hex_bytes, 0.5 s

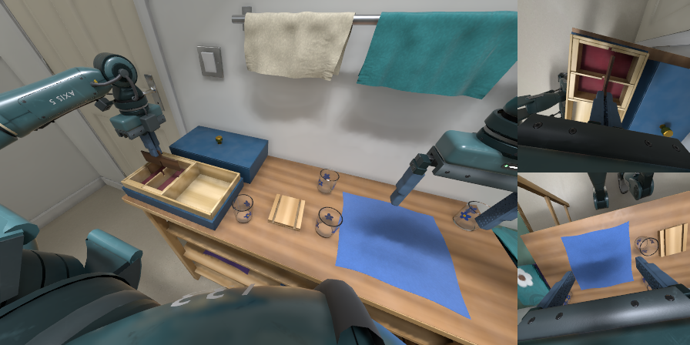R 296 232 171, 0 100 0, -93 0 38, 110. L -305 293 420, 1 100 -1, 38 0 92, 3. Base. Head 22 42. Camera 434, 0 67 74, 100 0 0

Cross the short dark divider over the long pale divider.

80080080080080080000085D8018BB800800800FFF800800800800800
